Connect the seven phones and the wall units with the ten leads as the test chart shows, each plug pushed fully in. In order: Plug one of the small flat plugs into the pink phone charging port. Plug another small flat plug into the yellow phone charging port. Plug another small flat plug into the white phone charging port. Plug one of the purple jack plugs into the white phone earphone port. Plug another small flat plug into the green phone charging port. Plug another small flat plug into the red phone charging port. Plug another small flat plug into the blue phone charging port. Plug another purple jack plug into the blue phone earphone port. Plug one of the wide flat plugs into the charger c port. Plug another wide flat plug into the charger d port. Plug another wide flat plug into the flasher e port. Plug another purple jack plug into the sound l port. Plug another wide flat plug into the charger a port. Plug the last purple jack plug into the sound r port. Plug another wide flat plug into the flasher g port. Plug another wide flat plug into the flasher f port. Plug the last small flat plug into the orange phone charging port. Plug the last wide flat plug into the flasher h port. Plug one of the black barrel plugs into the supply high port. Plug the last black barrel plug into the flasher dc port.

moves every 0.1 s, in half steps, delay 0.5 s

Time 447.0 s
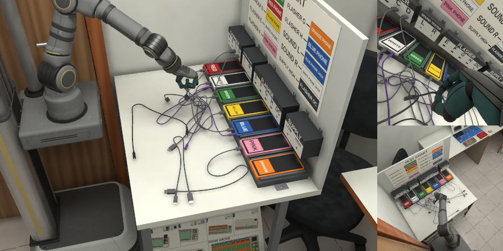C541 R497701533497600504600503497000t515534590i517541591m506538553e404626557

R495502498484504498500
R497502499
hold
hold
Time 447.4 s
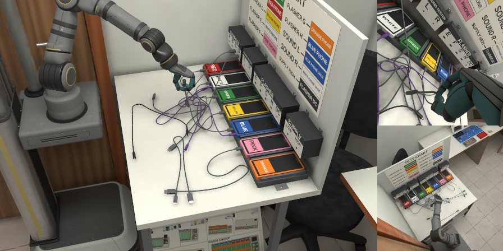C541 R495703532497598482600502491000t515534590i517541591m506538553e402632570

hold
hold
hold
hold
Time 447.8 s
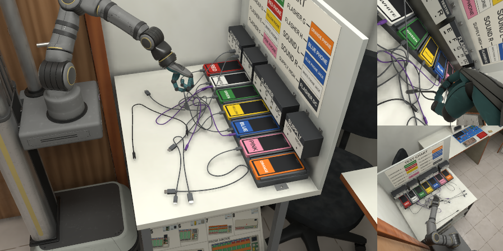C541 R494703531497595470599500487000t515534590i517541591m506538553e401638579

hold
hold
hold
hold
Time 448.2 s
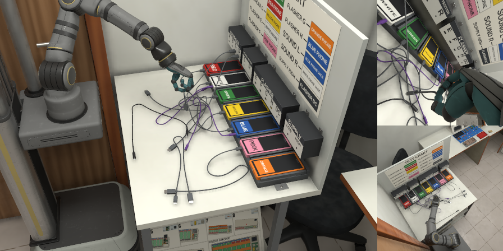C541 R494703531496595470599500487000t515534590i517541591m506538553e401638579

hold
hold
R497500493503492501500
R494502485505482502500
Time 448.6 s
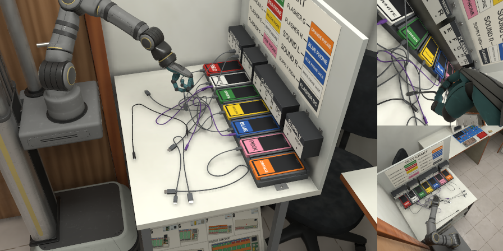C541 R494703531496595470599500488000t515534590i517541591m506538553e401638579

R489504479509470505500
R486506473511462504500
R486506471512456503500
R484508472514454503500e488446361
R484510472514456503500e492464371
R484512474512456503500
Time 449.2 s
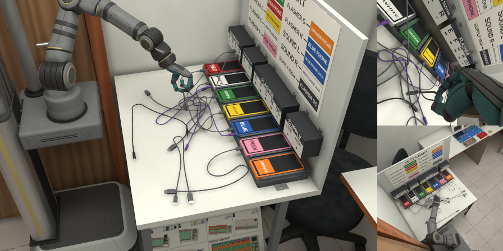C541 R493703530498596471600501494000t515534590i517541591m506538553e400633572

R484514474512456503500
R484516474512454503500
R485520476514454503500
R485526476514454503500
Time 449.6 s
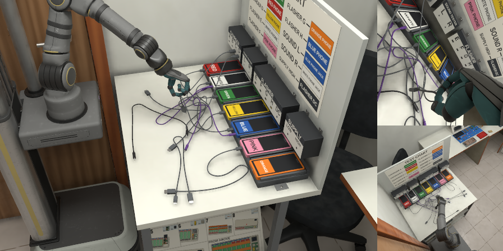C541 R490705526502598478598503520000t515534590i517541591m506538553e398623550

R485534476514456507500
R484540474515456509500
R483548477514458512500
R483554477514458513500
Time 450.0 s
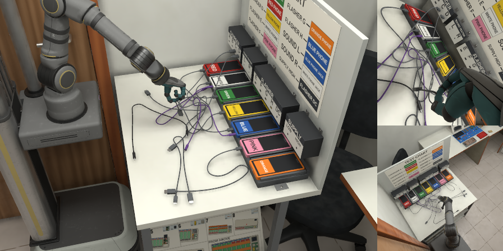C541 R488707522504599485591502542000t515534590i517541591m506538553e400623543

R484560478513458516500
R484568478515460520500
R483574481513462520500
R484576483513464520500
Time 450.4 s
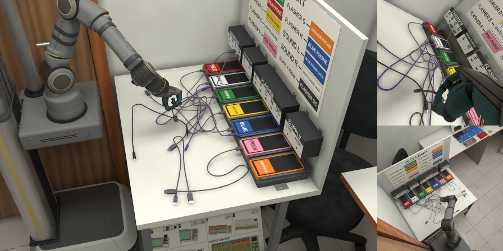C541 R485713518504600494576501565000t515534590i517541591m506538553e412627544

R486566487511470519500
R489552490508478514500
R493542494504486509500
R497534497502494504500
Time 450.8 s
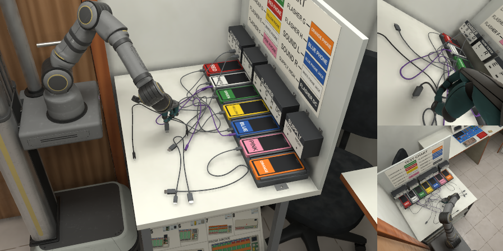C541 R482723515495600503557501582000t515534590i517541591m506538553e428636541

R500522500
R502510499
hold
hold
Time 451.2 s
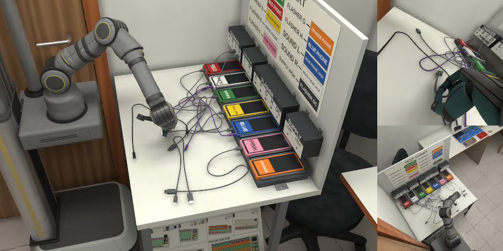C541 R478735512482598508539500592000t515534590i517541591m506538553e439649535

hold
hold
Rt500503498i500498498m500500502
Rt500494501i499509501m500500505
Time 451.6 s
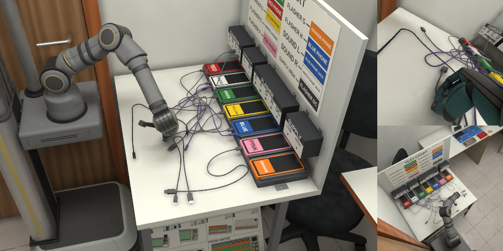C541 R478739512481598508538500593000t515534590i517541591m506538553e441651534

Rt499487500i497517501m500499509
Rt500486501i498517501
hold
Rt500496500i500504500
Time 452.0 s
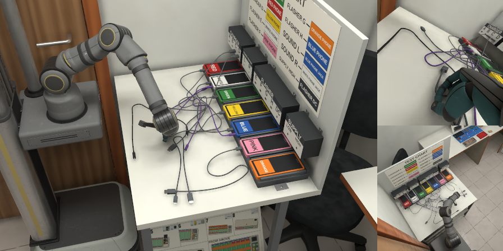C541 R478739512481598508538500593000t515534590i516541590m506538553e441651534

hold
hold
R500496500
R500490500
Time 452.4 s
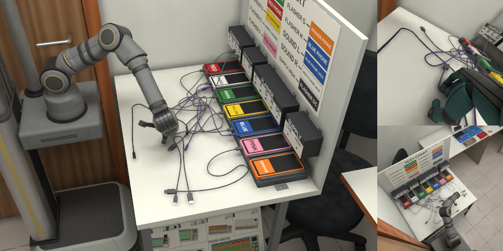C541 R478739512481598508538500593013t514522590i514557591m506537561e441651534

R500478500
R500464500
R500454500
R500450500
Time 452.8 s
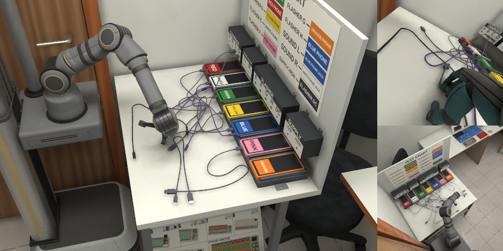C541 R478739512481598508538500593016t514520590i514559591m506537562e441651534

R500464500
R500480500
hold
hold
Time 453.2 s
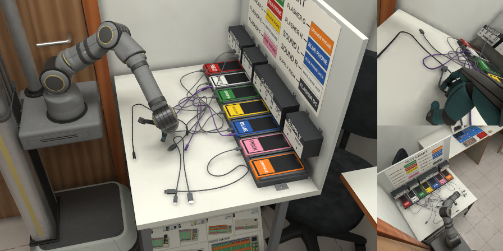C541 R478735512481598508538500592016t514520590i514559591m506537562e439649535

hold
hold
hold
hold
